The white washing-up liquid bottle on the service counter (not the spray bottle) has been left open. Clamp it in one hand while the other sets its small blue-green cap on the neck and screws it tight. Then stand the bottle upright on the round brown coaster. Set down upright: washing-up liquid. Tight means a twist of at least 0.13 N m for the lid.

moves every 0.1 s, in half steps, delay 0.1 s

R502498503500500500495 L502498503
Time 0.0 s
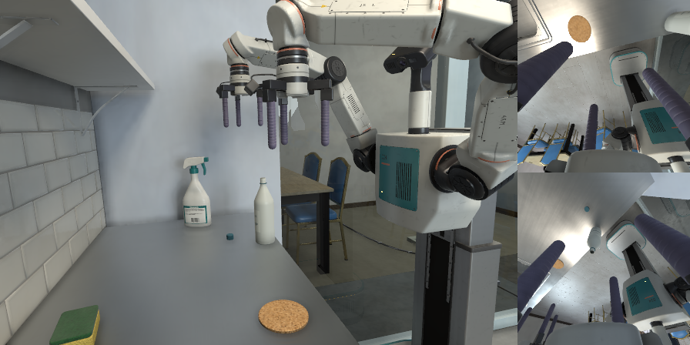C509 R484501507500600500477500597116e570453555 L518512412500600500477500597116e610469382

R498504497 L503504508503498501500
R491514489500500500482 L502516518506496501500
R481534477 L502534534513492501500
R473554468500500500483 L502550553525488503500
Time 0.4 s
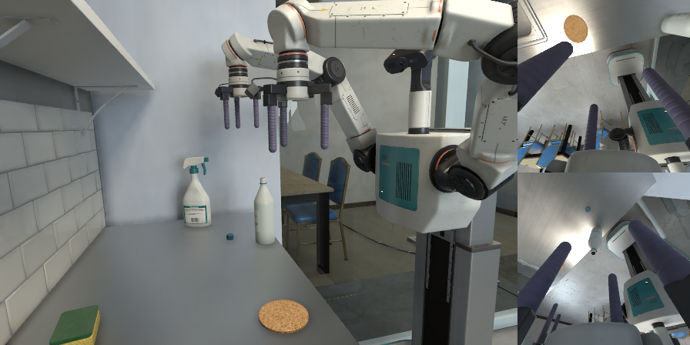C509 R482505505500600500477500597098e567454553 L518516416499600505473495596116e610470380

R469576463 L501564570538480504500e502546454
R471594461498500501482 L501572580548474505500e505562440
R475604468498480501500 L502572582553472505500e512568436
R482604478499450503500 L501564577554472507500e518572439
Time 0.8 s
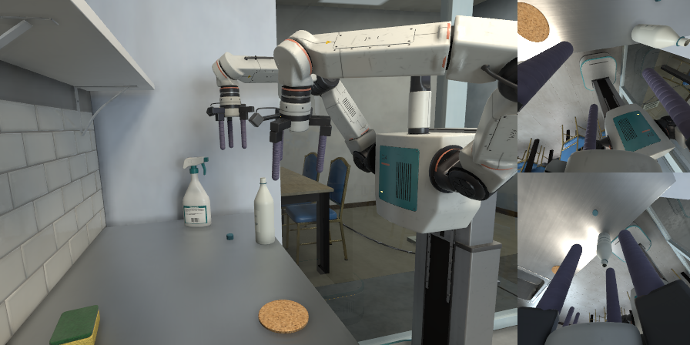C509 R475525496501600500471500596064e559459548 L518532431493593536458464583116e612482369

R486602485499430503484 L499558574554472507500e522574444
R491594489498418501500 L497552570551472506500e519574451
R493588493498414501500 L495552567551474506500
R495584496498416501500 L493552564548474505500
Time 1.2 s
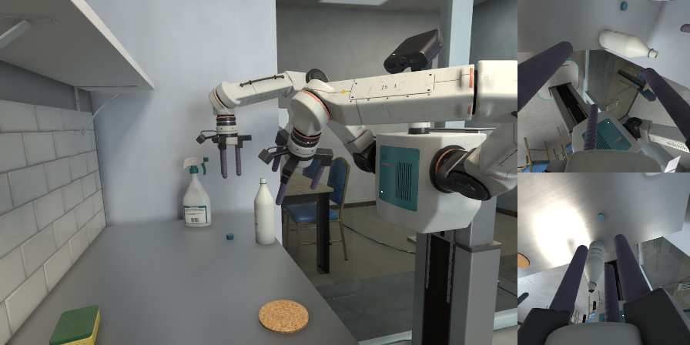C509 R472547493500600500423500563048e550467553 L517544447478573565446436554116e617497358

R496578498500418500500 L493550561546474506500
R499576498500424500500e452550525 L493548561542476507500
R499578498498428501497 L492550559538480504500
R498578501498432501497 L492552559535482504500
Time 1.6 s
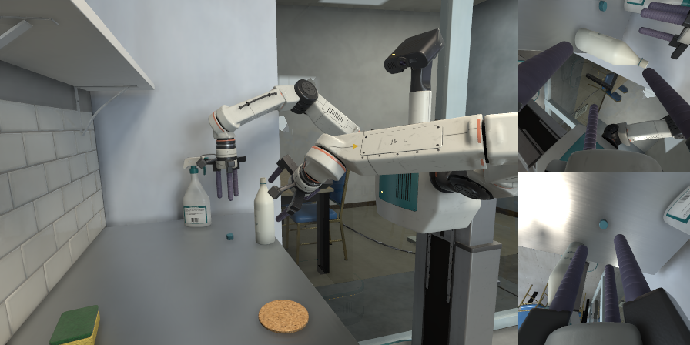C509 R471564492500600500400500510048e540476559 L515556459464549579441422522116e617510353

R498582501500444500500 L488554560531484504500
R500582500500458500500 L487556558524486504500e453548504
R503566501498476501500 L489546547e453526511
R504542502 L491530531e461514513
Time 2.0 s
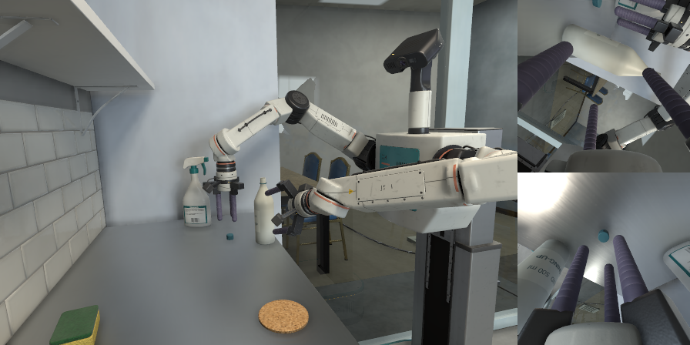C509 R471582492500600500403500477045e534485560 L512567471456535583442419503116e609519353

R504516502 L496512517
R504504502
hold
R501498502
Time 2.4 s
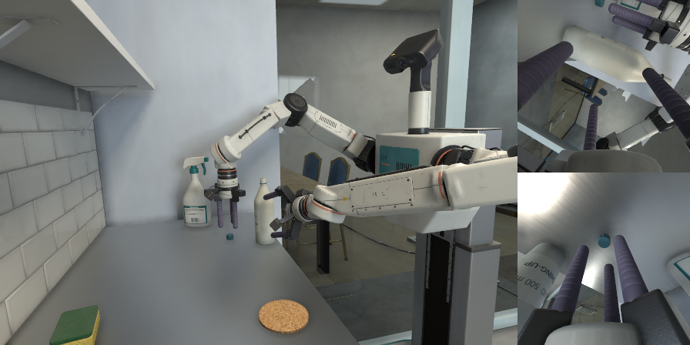C509 R471584492500600500403500477045e534486561 L511569473455534583442418503116e607519354

L501500502
hold
R502496503 L502498503
hold
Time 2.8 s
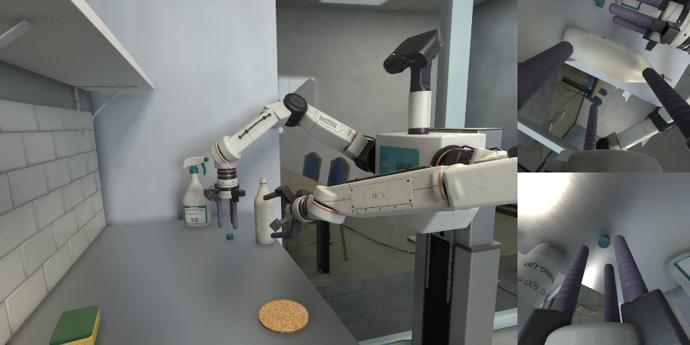C509 R471584492500600500403500477045e534486561 L511569473455534583442419503116e607519354

hold
L502498503
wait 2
L497504514
L488510529
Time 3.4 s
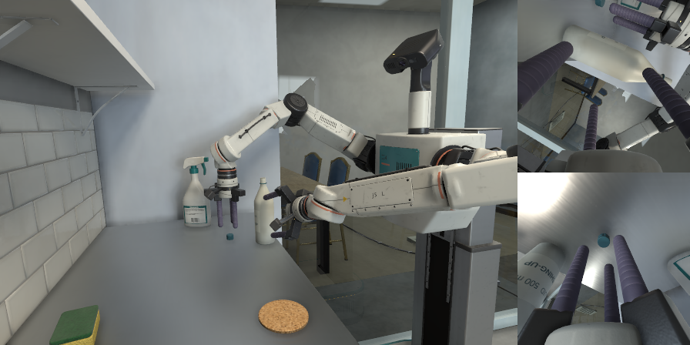C509 R471584492500600500403500477045e534486561 L511569473455534583442419503116e606519355

R501510502 L474518552
R499524503 L463524568
R498538501502500499500 L459526570
R500544500 L466524562502498499500
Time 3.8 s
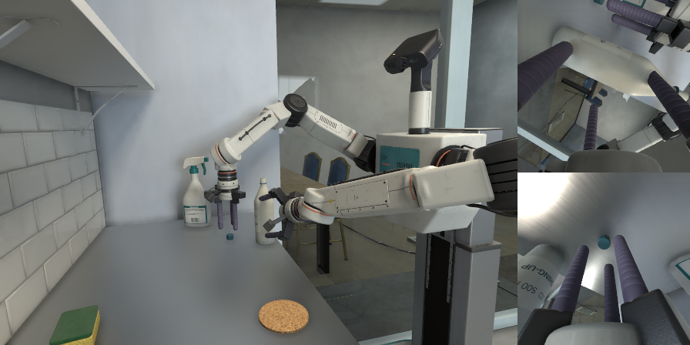C509 R471588492500600500403500477045e532488559 L504574485456535583442419503116e590521362

R503538501 L477516543
R503522501499500503472 L487508525501498502467
R503508501 L495500510
R503500501500500500500
